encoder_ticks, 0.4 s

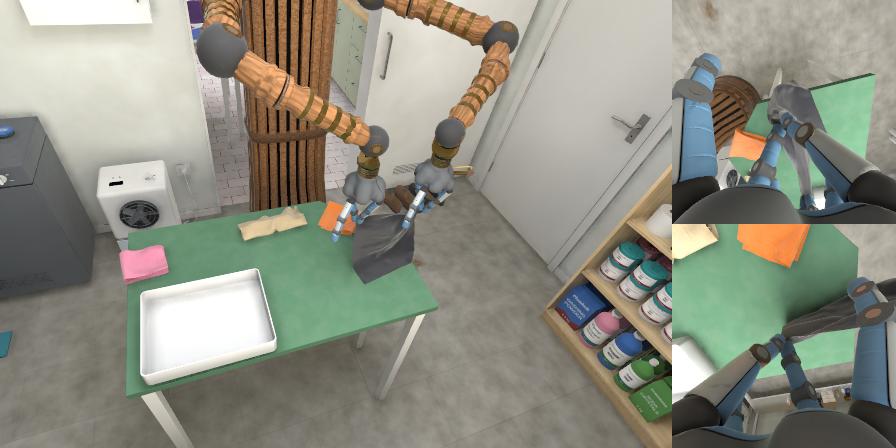R joints 14 91 -119 92 90 -61 48, 647 30 1040, 0 0 -100, 87 50 0, 0, tips 0 -11 184, 116 0 177, 2 3 181, -115 0 177. L joints 51 84 -112 103 78 -70 -94, 648 270 1036, 0 0 -100, 86 50 0, 0, tips 0 6 182, 115 0 177, -1 -8 183, -115 0 177. Torso joints 555. Base. Camera 1398 -402 1860, -64 30 -70, 34 94 9
2210,3088,698,3098,3073,1349,2592,0,0,-11,184,116,0,177,2,3,181,-115,0,177,2627,3006,771,3222,2939,1252,974,0,0,6,182,115,0,177,-1,-8,183,-115,0,177,555,0,0,2048

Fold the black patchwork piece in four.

2211,3077,670,3149,3031,1375,2655,0,0,14,169,116,0,177,0,-23,164,-116,0,177,2655,2987,739,3272,2892,1264,1013,0,0,-14,170,115,0,178,0,23,165,-115,0,177,556,0,0,2048
